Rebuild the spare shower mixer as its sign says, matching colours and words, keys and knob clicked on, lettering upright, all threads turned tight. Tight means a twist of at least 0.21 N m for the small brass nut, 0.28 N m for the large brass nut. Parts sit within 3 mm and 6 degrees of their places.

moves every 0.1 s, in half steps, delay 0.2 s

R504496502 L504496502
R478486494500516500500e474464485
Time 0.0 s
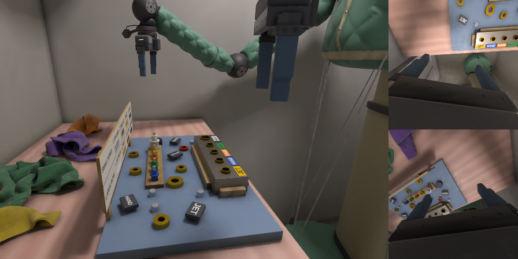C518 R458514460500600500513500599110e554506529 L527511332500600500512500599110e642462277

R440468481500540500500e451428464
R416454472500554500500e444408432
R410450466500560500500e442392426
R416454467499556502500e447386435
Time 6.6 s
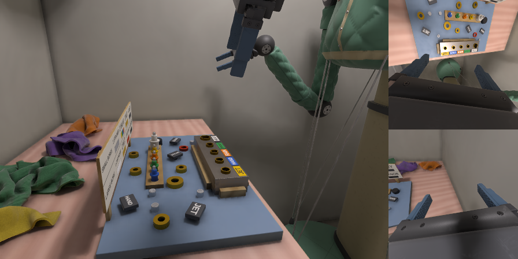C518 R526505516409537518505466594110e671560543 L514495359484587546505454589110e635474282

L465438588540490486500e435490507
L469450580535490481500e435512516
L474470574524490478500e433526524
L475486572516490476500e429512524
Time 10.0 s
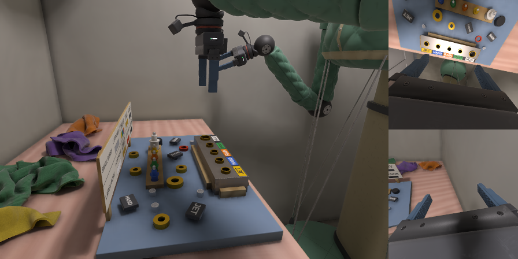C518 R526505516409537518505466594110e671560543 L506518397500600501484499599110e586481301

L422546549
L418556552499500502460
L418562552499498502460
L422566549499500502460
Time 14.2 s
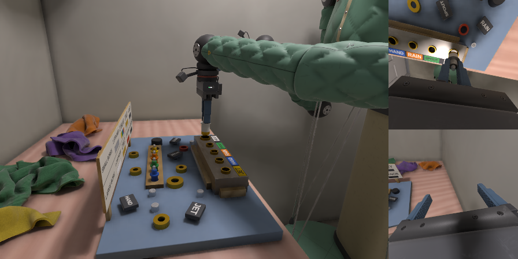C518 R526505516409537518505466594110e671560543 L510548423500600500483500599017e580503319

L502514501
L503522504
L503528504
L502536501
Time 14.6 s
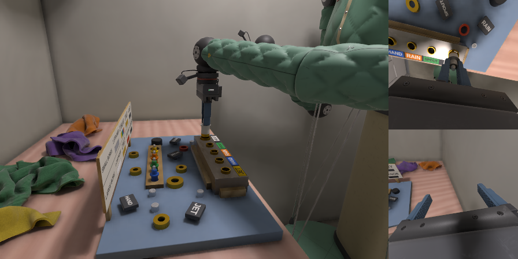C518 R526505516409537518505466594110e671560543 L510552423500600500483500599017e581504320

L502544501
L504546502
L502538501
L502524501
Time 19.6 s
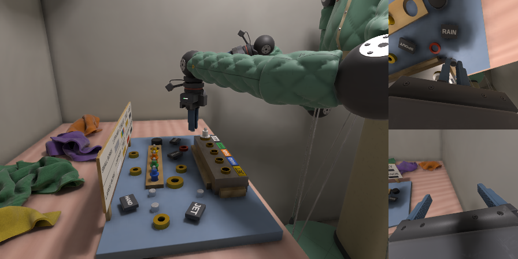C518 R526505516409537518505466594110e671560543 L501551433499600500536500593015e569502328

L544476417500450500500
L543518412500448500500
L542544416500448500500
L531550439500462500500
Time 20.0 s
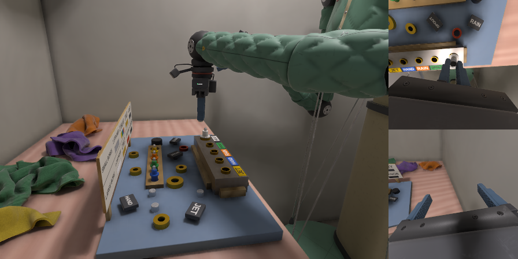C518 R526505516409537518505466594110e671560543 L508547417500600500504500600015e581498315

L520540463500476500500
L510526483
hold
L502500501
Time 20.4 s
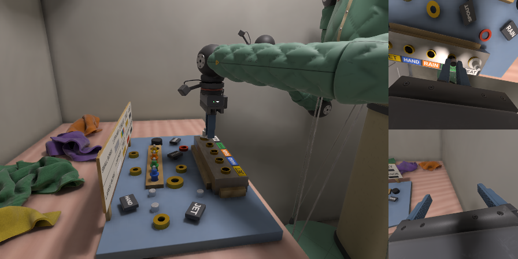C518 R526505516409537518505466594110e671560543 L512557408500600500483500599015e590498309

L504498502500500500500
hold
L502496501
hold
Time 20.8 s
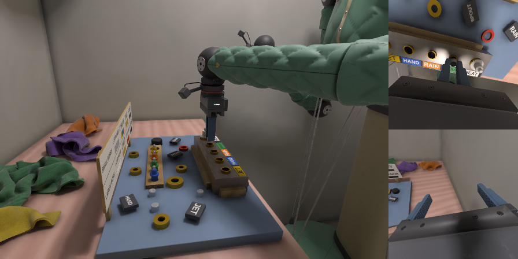C518 R526505516409537518505466594110e671560543 L513557407500600500483500599015e591498308

hold
hold
L501496503
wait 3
L504504502
L504512502
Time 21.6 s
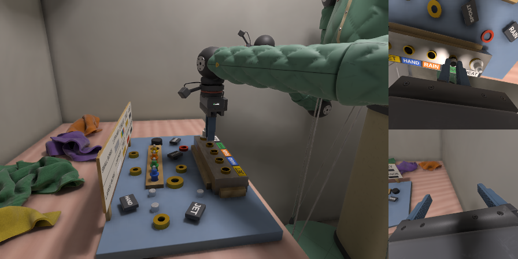C518 R526505516409537518505466594110e671560543 L512557408500600500483500599015e590498309

L502514501
L502512501
hold
L501502503
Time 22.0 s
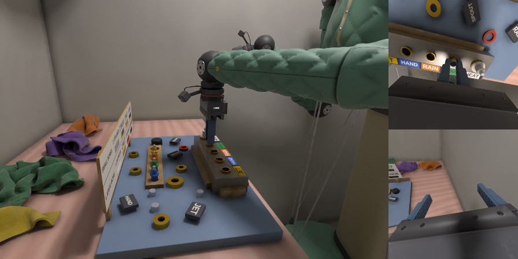C518 R526505516409537518505466594110e671560543 L512560407500600500483500599015e591499309

hold
hold
L501496503500500500512
hold
hold
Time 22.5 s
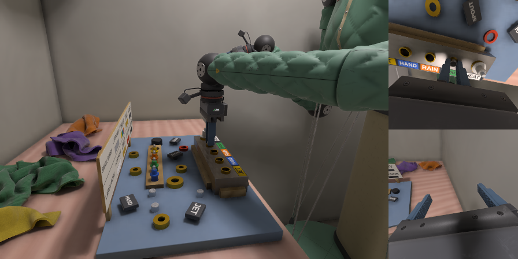C518 R526505516409537518505466594110e671560543 L512561407500600500483500599015e591499309

hold
L502494501
L501482498499498502500
L496470489499492502500
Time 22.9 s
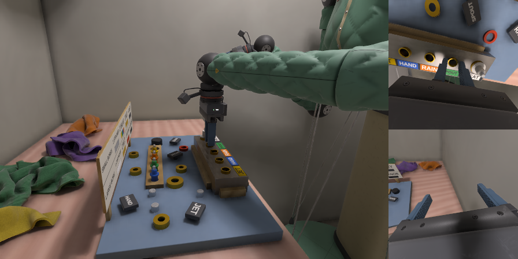C518 R526505516409537518505466594110e671560543 L512561408500600500483500599027e591499309

L477462465500474500500e497480488
L457462440500452500500e499476484
L444474423500436500500
L440488416500426500503
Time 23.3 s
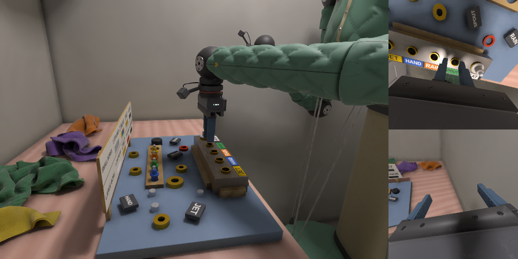C518 R526505516409537518505466594110e671560543 L507554400500600500464500593027e591495306

L439496414500422500500
L437502413500422500500
L437510413499424502500
L439518414497422501500
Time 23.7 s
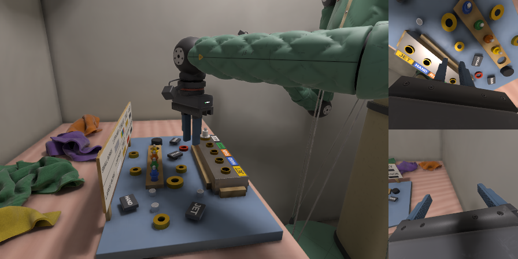C518 R526505516409537518505466594110e671560543 L493553381500600501420500559030e593494304

L441530419497424501500
L446538426499430502500
L463544447499450502500e491520520
L480544468499472502500
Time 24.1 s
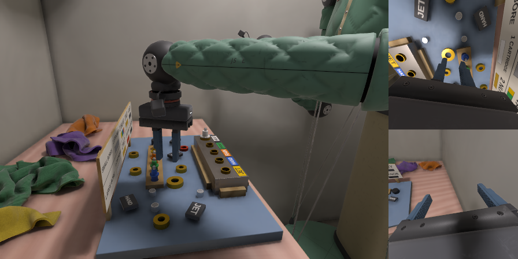C518 R526505516409537518505466594110e671560543 L480560363500600501400500507030e593498307

L493526488499488502500
L499510497
hold
hold
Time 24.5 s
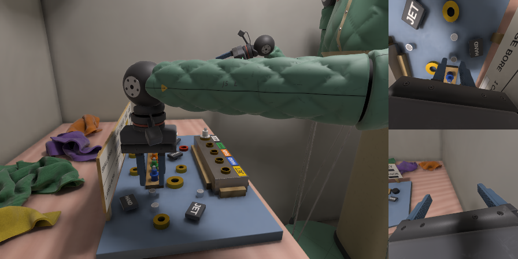C518 R526505516409537518505466594110e671560543 L477567359500600501400500493030e593500309

hold
L502506501
L502516501
L504520502
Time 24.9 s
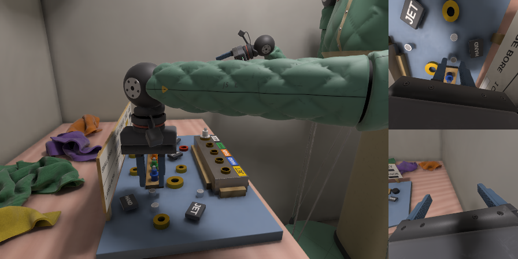C518 R526505516409537518505466594110e671560543 L477567359500600500400500494030e593501309

L501518503500500500482
L501508503
hold
hold
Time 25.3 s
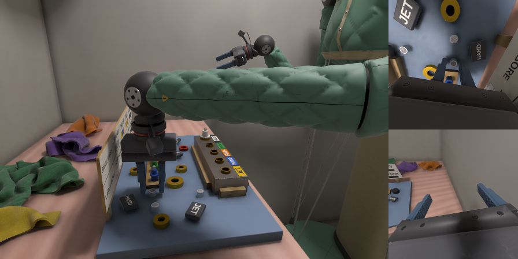C518 R526505516409537518505466594110e671560543 L477572359500600501400500494030e593502310

L504494502
L509482504500502500500
L521466512500508500500
L549452527500526500500
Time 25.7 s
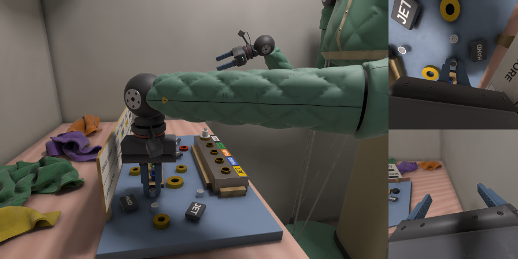C518 R526505516409537518505466594110e671560543 L477571359500600500400500494015e593502310

L577444543500542500500
L597444552500552500500
L607450559498558499500
L609464560499560497500e526460464
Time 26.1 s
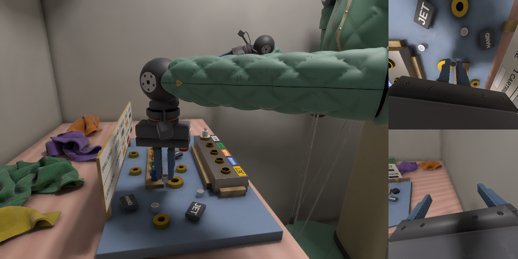C518 R526505516409537518505466594110e671560543 L489562365499600500401499516015e600495302

L603474559501556498500
L585492549501544498500
L563508536501526498500
L534510518501512498500
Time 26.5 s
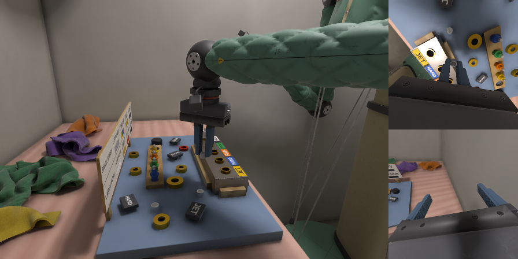C518 R526505516409537518505466594110e671560543 L513555379499600500418500558015e606487295

L513506506
hold
hold
hold
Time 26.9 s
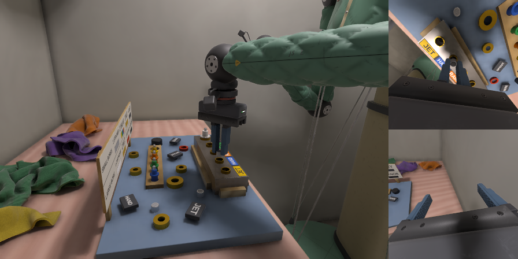C518 R526505516409537518505466594110e671560543 L517557381500600500422500562015e607488294

hold
hold
L504496502
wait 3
L502504501
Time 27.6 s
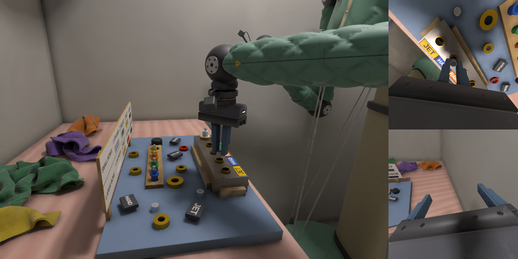C518 R526505516409537518505466594110e671560543 L517557381500600500422500562015e607487294

L504510502
L504514502
L502512501
L502506501
L502500501
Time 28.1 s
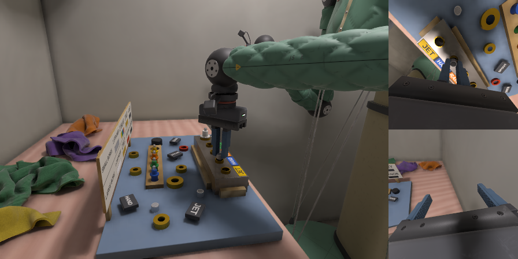C518 R526505516409537518505466594110e671560543 L517560381500600500422500562015e607489295

hold
hold
L504496502500500500512
hold
hold
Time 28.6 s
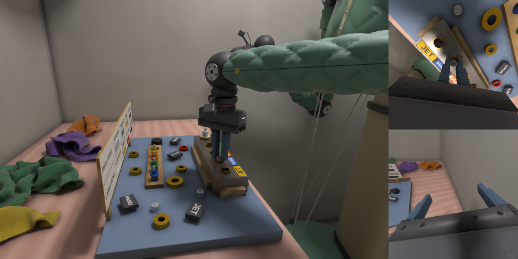C518 R526505516409537518505466594110e671560543 L517561381500600500422500562015e608489295

hold
L500496500
L497488496
L493478486499504502500
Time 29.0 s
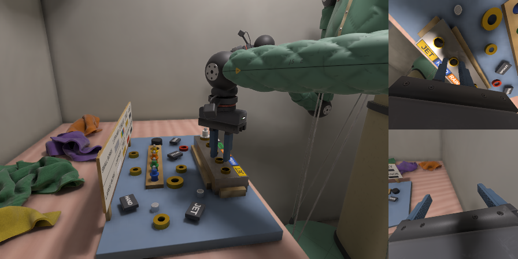C518 R526505516409537518505466594110e671560543 L517561380500600500422500562027e608489295

L479476459499514502500
L463482434500526500500
L452502418500532500500
L451522415500534500503
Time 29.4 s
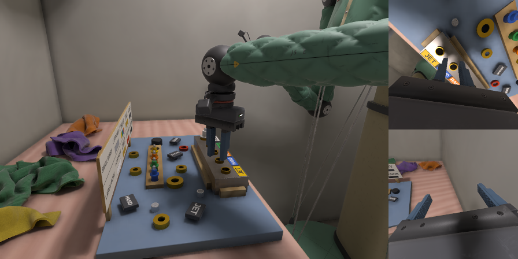C518 R526505516409537518505466594110e671560543 L511557370500600500431500572027e607483292

L466540440500528500500
L483544470500518500500
L498528490
L503508499499502502500
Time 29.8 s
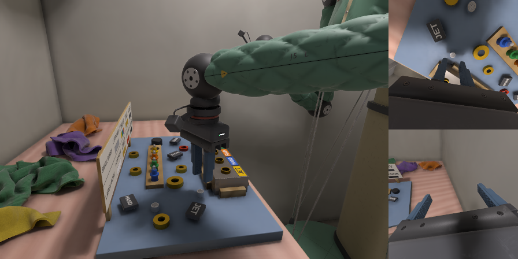C518 R526505516409537518505466594110e671560543 L504566358501600500444500583030e607482291

hold
L503498504
hold
L502498501
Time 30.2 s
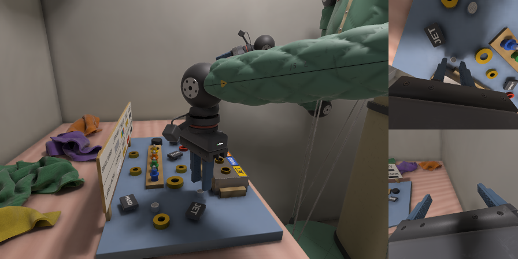C518 R526505516409537518505466594110e671560543 L504567358500600500445500583030e607482291

hold
hold
L504506502
L504516502
L502520501
